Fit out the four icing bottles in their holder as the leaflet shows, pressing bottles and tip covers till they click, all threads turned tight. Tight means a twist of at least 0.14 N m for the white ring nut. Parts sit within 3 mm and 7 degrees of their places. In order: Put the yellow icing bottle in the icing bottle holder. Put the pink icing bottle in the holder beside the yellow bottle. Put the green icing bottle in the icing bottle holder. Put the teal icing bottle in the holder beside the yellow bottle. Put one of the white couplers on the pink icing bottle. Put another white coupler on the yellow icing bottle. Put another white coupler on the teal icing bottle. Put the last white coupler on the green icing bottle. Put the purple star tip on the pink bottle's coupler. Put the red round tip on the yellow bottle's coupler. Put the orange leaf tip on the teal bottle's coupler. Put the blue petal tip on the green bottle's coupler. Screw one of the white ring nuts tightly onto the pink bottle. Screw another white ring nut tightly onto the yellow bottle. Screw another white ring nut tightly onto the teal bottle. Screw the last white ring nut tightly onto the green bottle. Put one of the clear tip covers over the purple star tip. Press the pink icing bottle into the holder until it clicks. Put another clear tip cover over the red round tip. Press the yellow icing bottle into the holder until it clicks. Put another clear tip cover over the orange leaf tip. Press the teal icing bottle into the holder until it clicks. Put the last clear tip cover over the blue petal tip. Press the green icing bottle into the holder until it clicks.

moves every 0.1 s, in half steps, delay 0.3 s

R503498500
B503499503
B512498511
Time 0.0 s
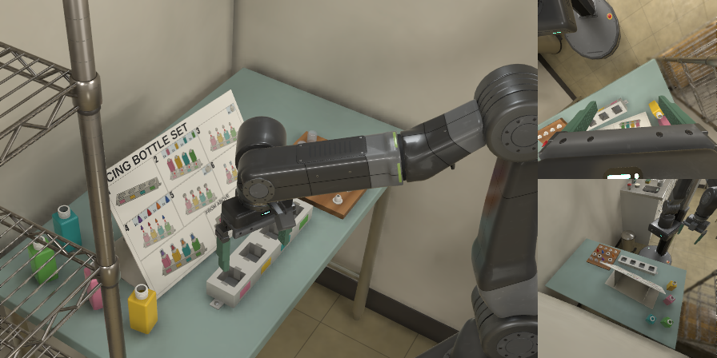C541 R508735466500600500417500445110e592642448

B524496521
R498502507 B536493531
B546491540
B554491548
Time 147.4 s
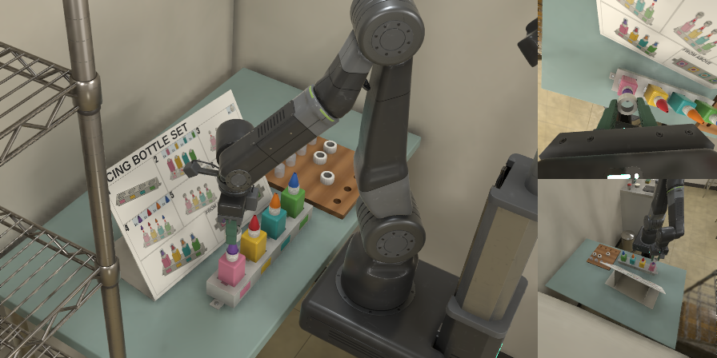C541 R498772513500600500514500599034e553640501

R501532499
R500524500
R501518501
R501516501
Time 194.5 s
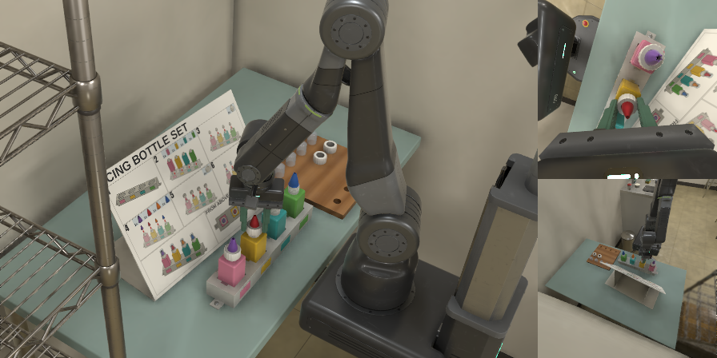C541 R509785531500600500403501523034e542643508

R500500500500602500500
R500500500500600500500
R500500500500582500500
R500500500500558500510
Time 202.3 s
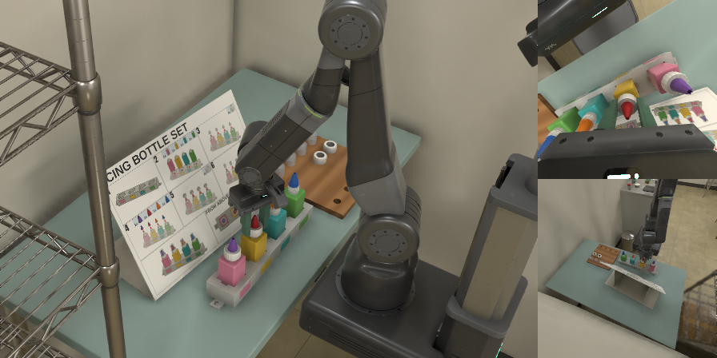C541 R509785531500600500410500457034e542643508

R501500501500602500500
R503500500500602500500
R501500499501602501500
R501500499501602501500
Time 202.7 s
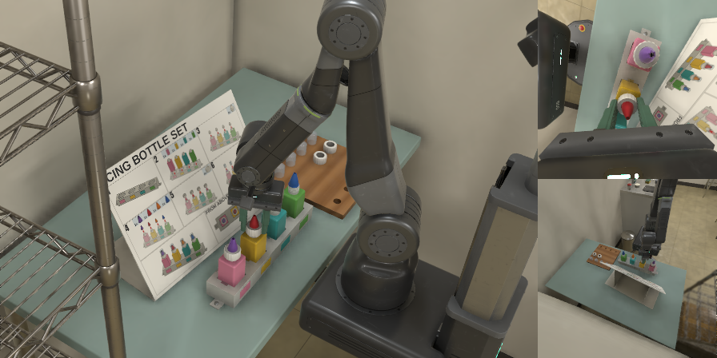C541 R509785532501600500405501532034e541643509

R500500500500604500500
R500500500499600501500
R500498500500582500500
R500498500500558500510
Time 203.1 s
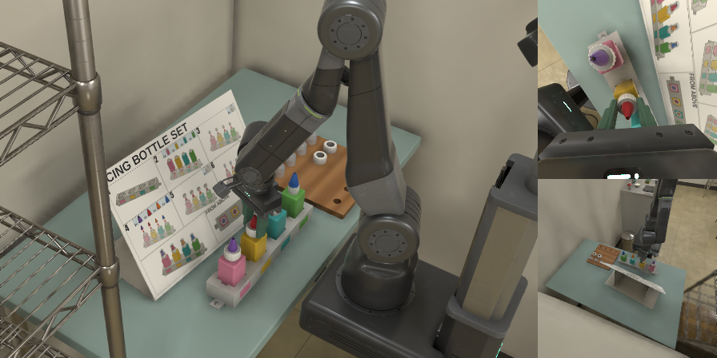C541 R509785532500600500454500589034e541643508

R500500500500532500500
hold
hold
R501498499500496500500
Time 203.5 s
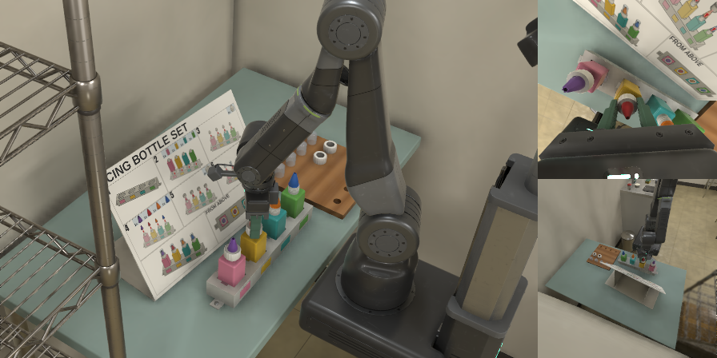C541 R509785532500600500498500600044e541643509

R501498499500478500500
R501500501500456500500
R501500501500432500500
R500500500500412500500
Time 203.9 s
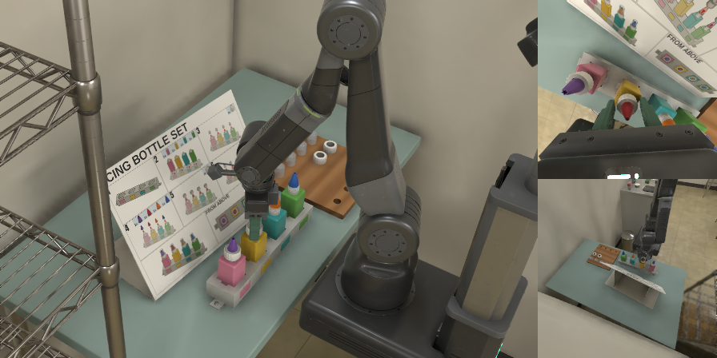C541 R509785531500600500492500600044e541643508

R501500499500402500500
R501500499500400500500
R500498500499400501500
R500498500500400500500
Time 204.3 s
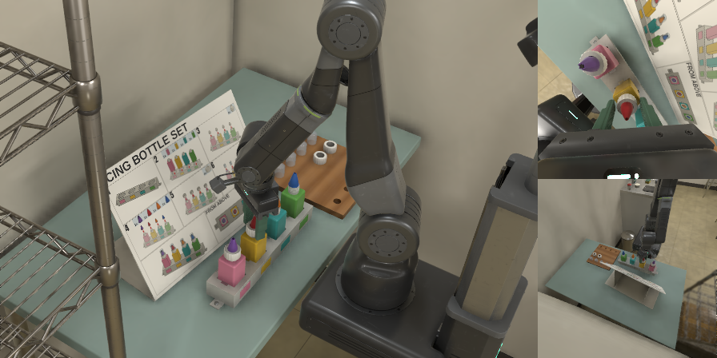C541 R509785532500600500437500578044e541643508

R501500501500400500500
R503500500500400500500
R500500500500400500500
R500500500500400500500
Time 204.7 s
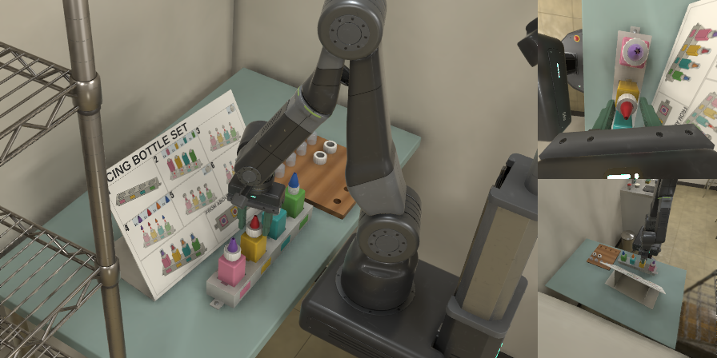C541 R509785532500600500401500514044e541643508

R500500500500400500500
R501498499500404500500
R501498499500420500500
R501500501500442500460
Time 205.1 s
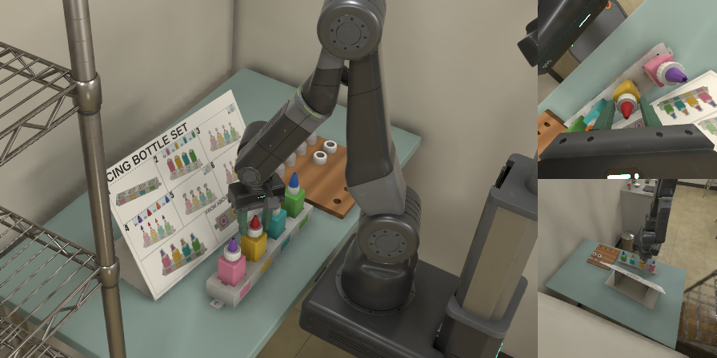C541 R509785532500600500418500443044e541643509

R501500501500470500460
R500500500500490500460
hold
R500500500500500500466
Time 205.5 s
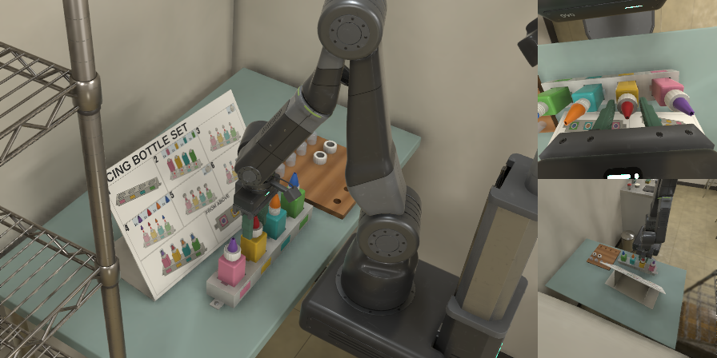C541 R509785532500600500451500413044e542643509

hold
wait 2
R500498500500518500500
R500496500500536500500
R500494500500556500500
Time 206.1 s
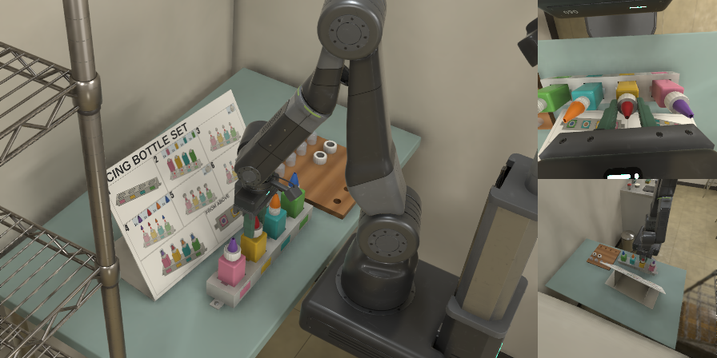C541 R509785532500600500451500413034e541643509

R500494500500572500500
R501494499500580500500
R501498499500580500500
R501498499500580500500
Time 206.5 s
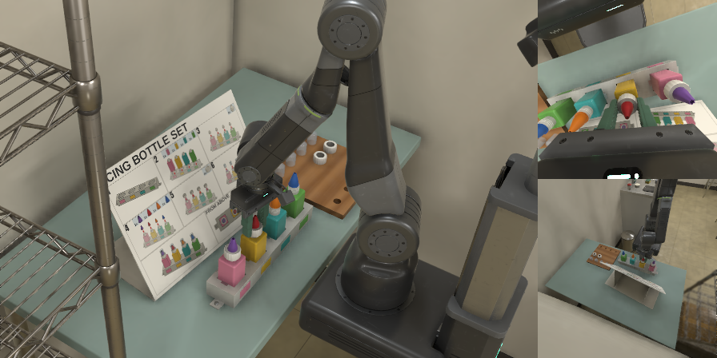C541 R509785532500600500422500438034e542643508

R500498500500580500500
R501498499499580501500
R501498499499580501500
R501498499500580500500
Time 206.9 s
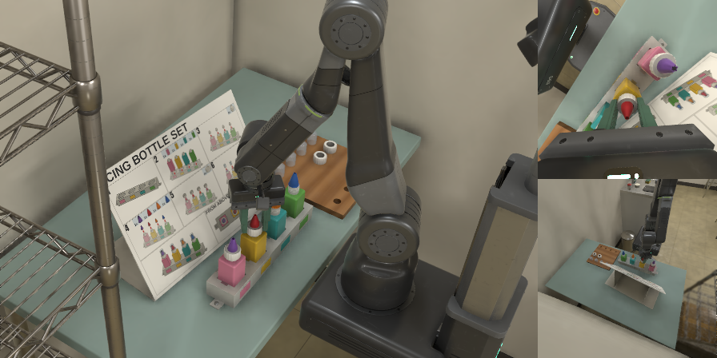C541 R509785532500600500400501493034e542643508

R500498500500580500500
R500498500499580501500
R500498500499578501500
R500498500500566500500
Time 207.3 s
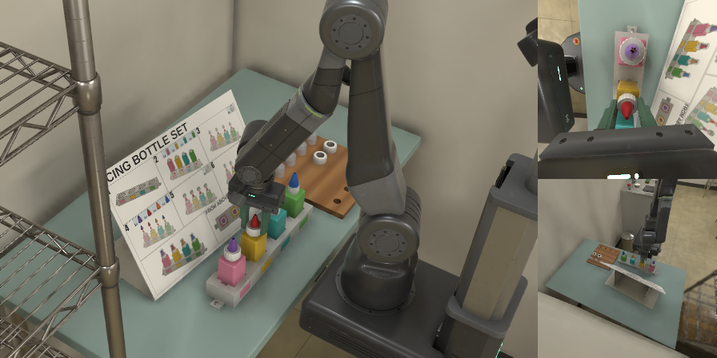C541 R509785532500600500414500550034e542643508

R500498500500550500500
R500498500500528500500
hold
hold
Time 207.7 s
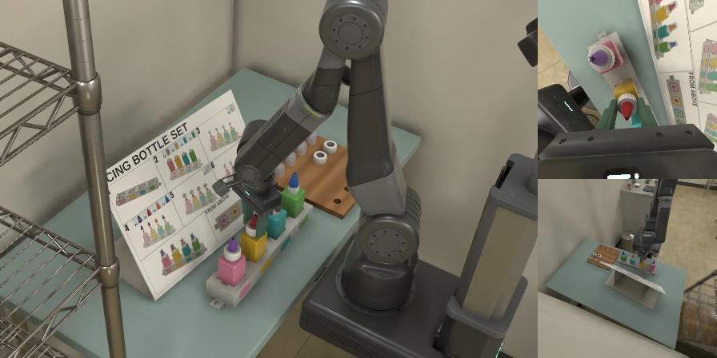C541 R509785531501600500445500584035e542643508

R500498500501502501512
hold
hold
R501498501500502500500
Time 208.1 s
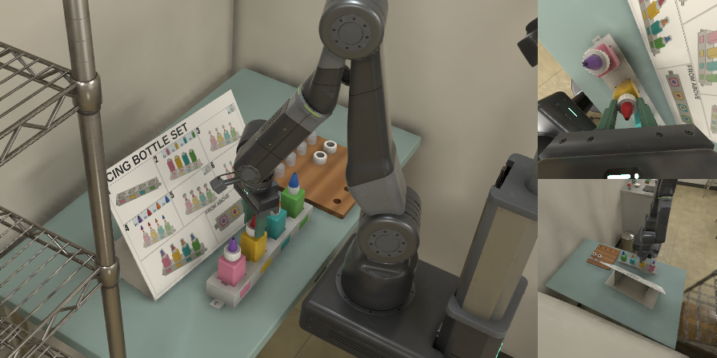C541 R509785531500600500449500586034e542643508

hold
hold
R501500499
hold
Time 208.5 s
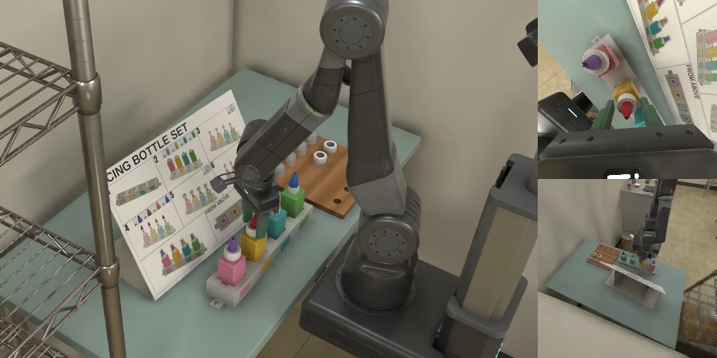C541 R509784532500600500449500586047e542643508

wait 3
R500486500
R500470500
R503450500
R504438504500498500500
R511434522500484500500
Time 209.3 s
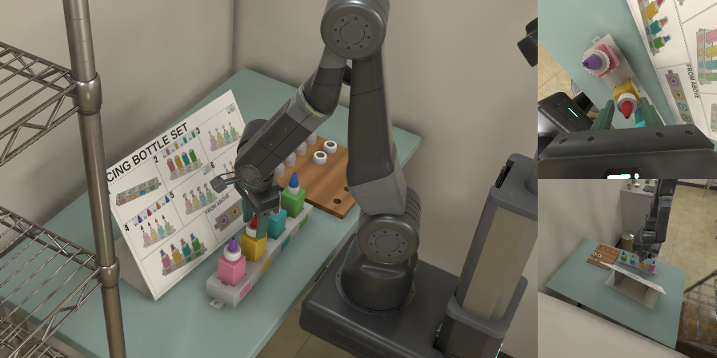C541 R509782532500600500449500586047e546642507

R521438545500466500500
R531456568500444500500
R539478586500428500500
R543496596501422499500
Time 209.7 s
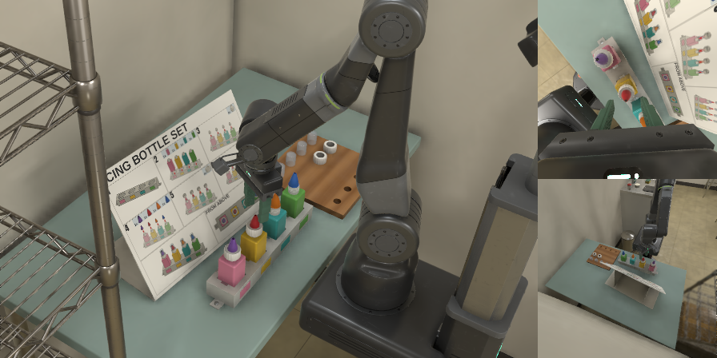C541 R511770535500600500442500582047e563639505

R545506596501420499500
R545512596501418499500
R545516596501418499500
R545522596501420499500
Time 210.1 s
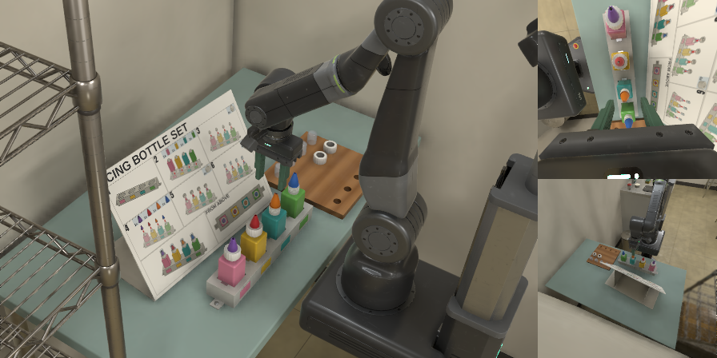C541 R519765553499600500409500542047e563639509

R544526595501420499500
R543530593501420499500
R544532592501420499500
R544536592503418500500
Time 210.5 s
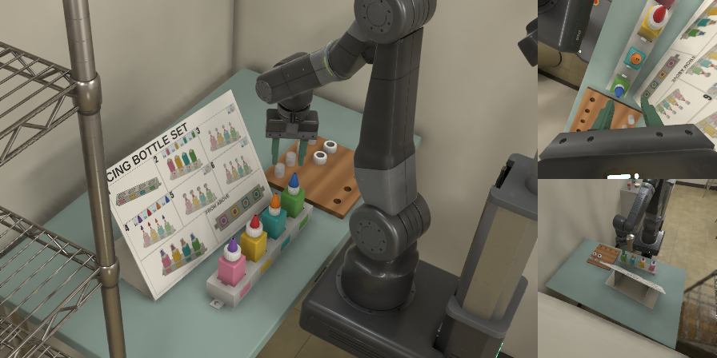C541 R529769573499600499401499483047e556641521

R543540590503418500500
R542544589501420499500
R542546586501420499500
R539552583503420500500
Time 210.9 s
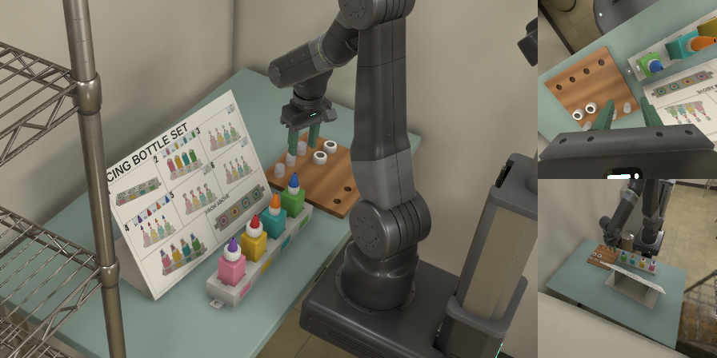C541 R538776593499600499428499430047e553647539

R537556577503422500500
R533558567501436499500
R527556554501454499500
R516544536503474500500
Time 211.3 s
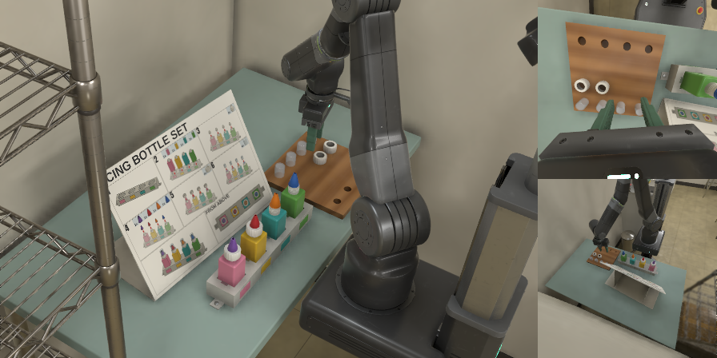C541 R546786612499600499479499402047e552656557

R509528519
R505512506
R501504501
hold
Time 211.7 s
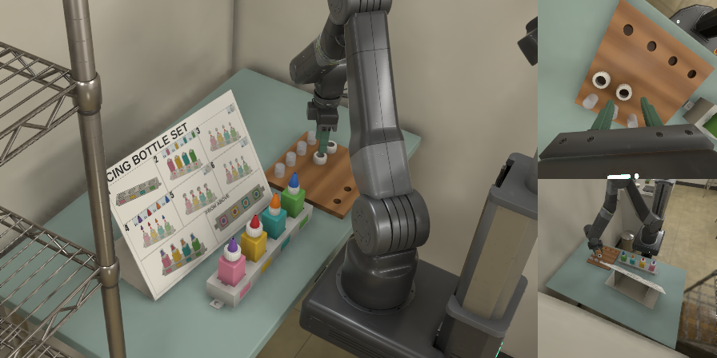C541 R551796622500600500509500400047e552663568

hold
hold
hold
R502498496
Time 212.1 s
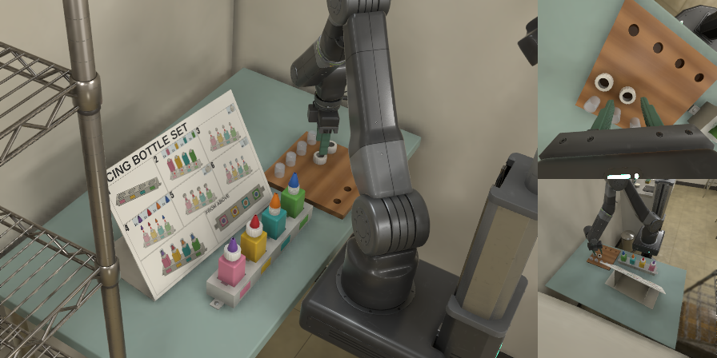C541 R552798623500600500508500400047e552664569

R500496494
hold
R500498497
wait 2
R501514499
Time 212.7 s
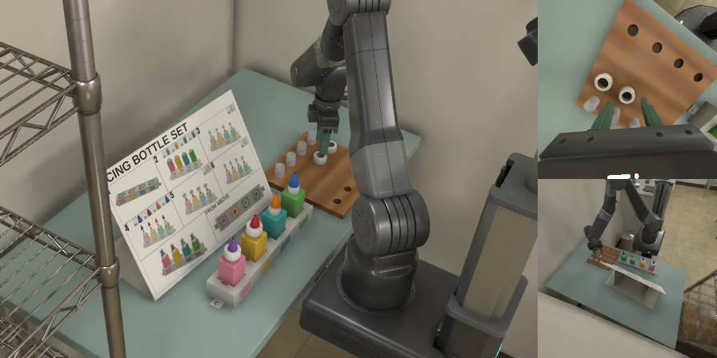C541 R552797622500600500508500400047e552663568

R501528499
R501536499
R500538497
R500532497
R500522497
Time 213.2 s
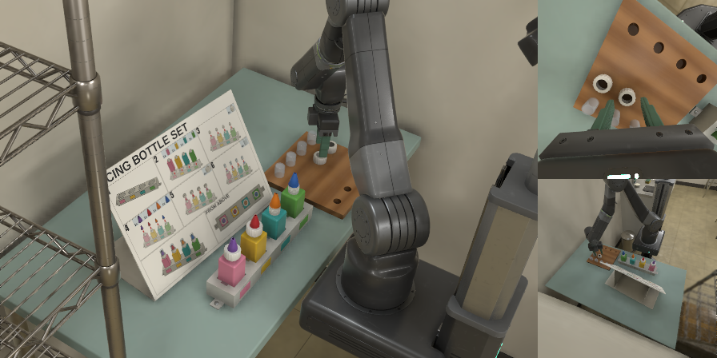C541 R552802623500600500508500400047e551666572

R500510497
R500502497
hold
R500498500500500500460
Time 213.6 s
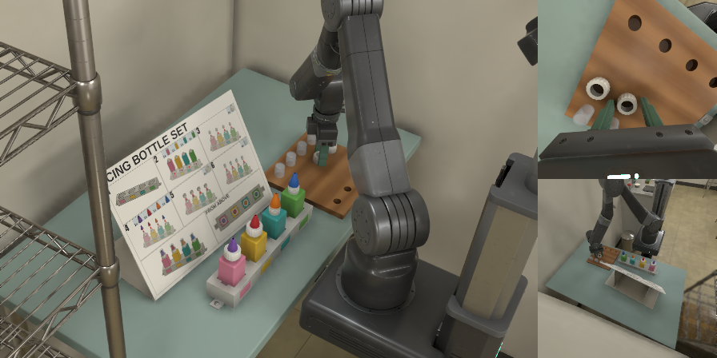C541 R552808623500600500508500400047e550670575

R501498499500500500460
R500498497500500500460
hold
R500498497500500500466
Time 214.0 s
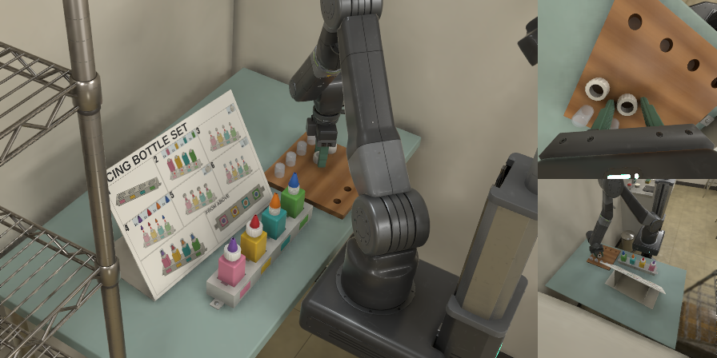C541 R552808623500600500508500400047e550670575

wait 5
R500484497
R499464496501498499500
R494438481501482499500
R485422465500462500500
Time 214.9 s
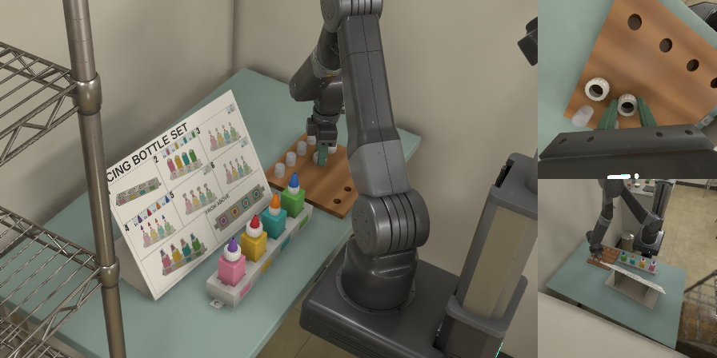C541 R552807623500600500508500400034e550669574

R478418445500438500500
R473424430500420500500
R468432422500412500500
R465440416497410500500
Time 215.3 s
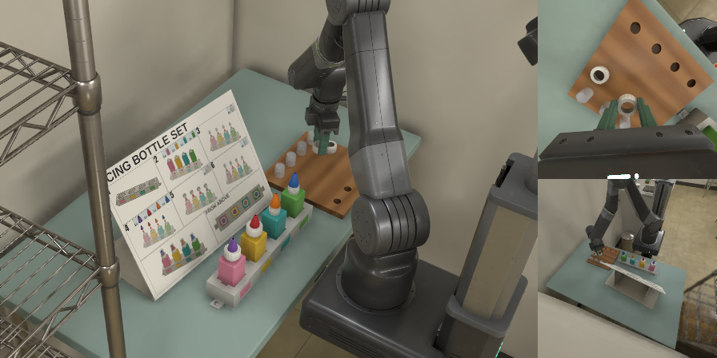C541 R549792616500600501535500406034e551658561

R463448410497410500500
R461454409499412501500
R462460406500412500500
R460464404500410500500
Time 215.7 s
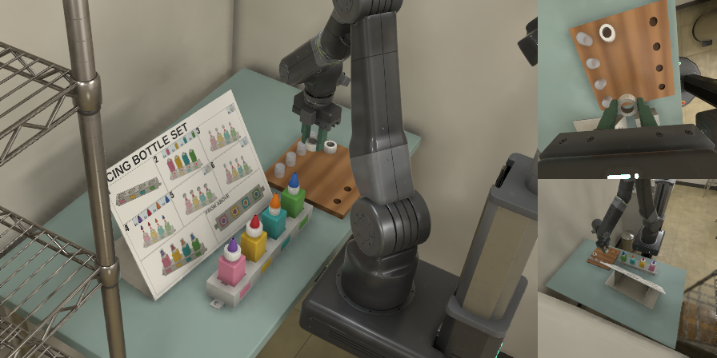C541 R541779598500600500586500448034e552648542

R459470403499410501500
R459474403499412501500
R458482401497412500500
R458490401497414500500
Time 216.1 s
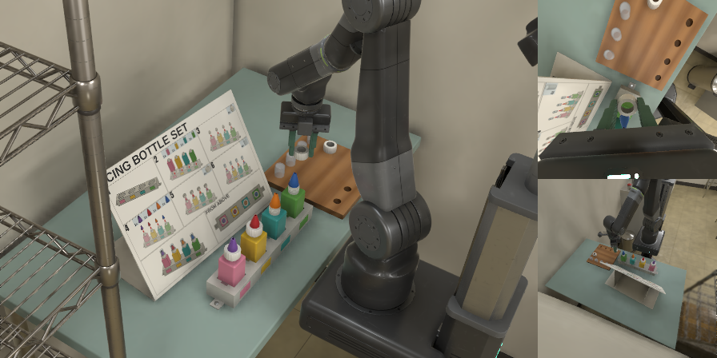C541 R533771578500600501599500513034e556642523

R461500411499430501500
R466508423499452501500
R476514446499474501500
R485514468499490501500
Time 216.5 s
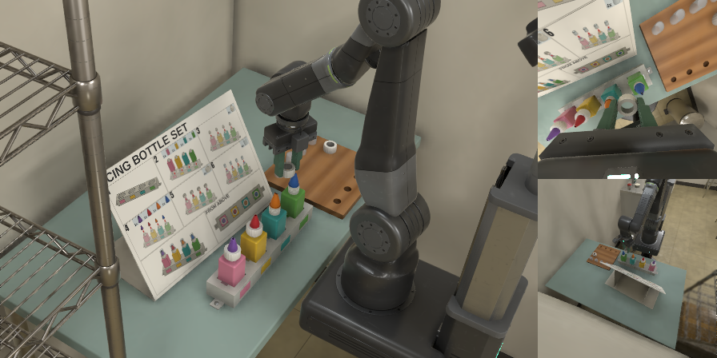C541 R524769558500600501574499567034e561639511

R492510485
hold
hold
hold
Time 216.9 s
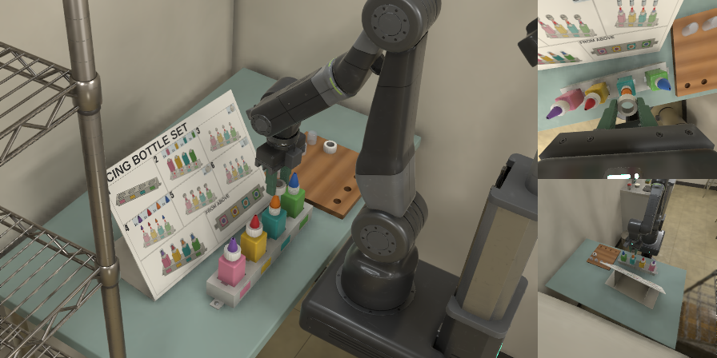C541 R521771549500600500565500576034e560639509

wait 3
R500500503
hold
R500500500
hold
hold
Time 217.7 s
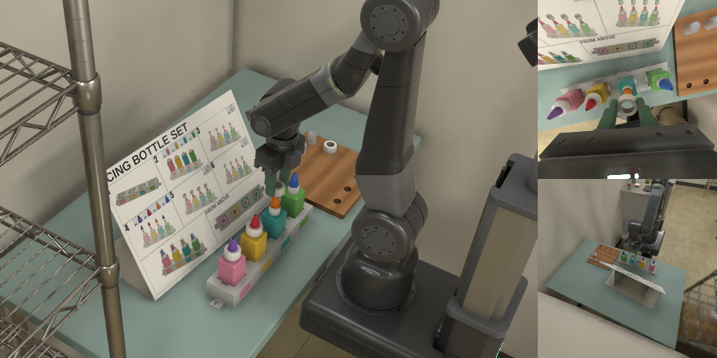C541 R520771550500600500566500576034e559639510

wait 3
R500510500
R499520501
R499532501
R500536500
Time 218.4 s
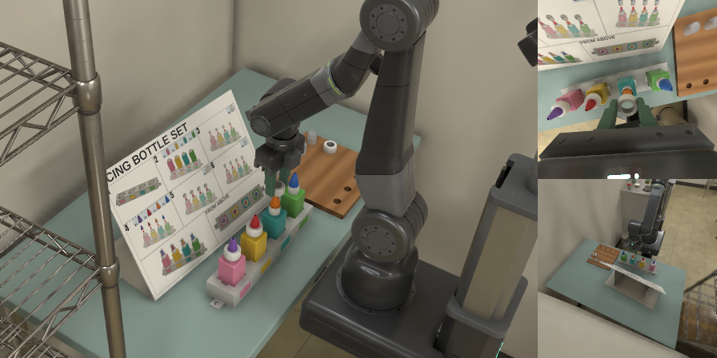C541 R520772550500600500566500576034e559639510

R501532499
R501524499
R500520500
R500516500
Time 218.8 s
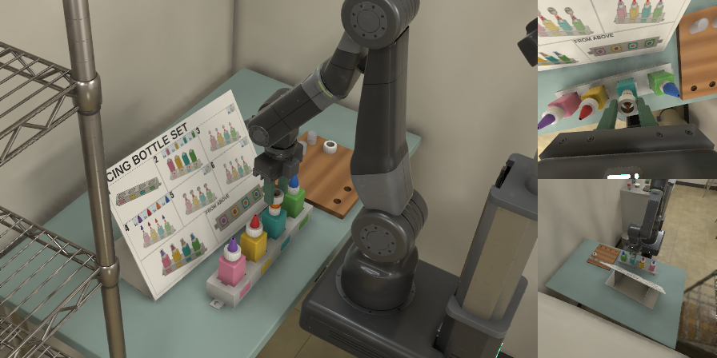C541 R520779550500600500566500576034e551641514

R500512500
R501510499
R501510499
hold
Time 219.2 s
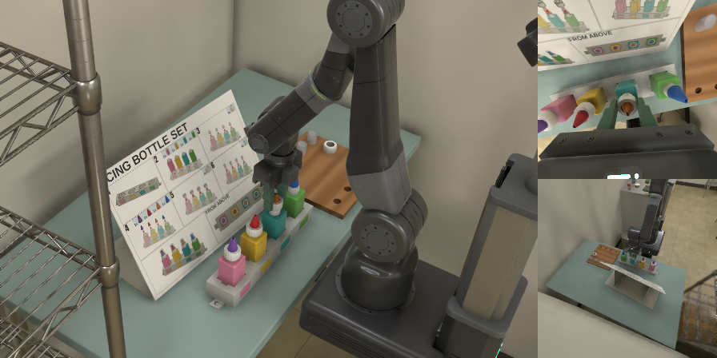C541 R520783550500600500565500576034e547642516

hold
R500502500
R500502500500502500500
R500502500500522500500
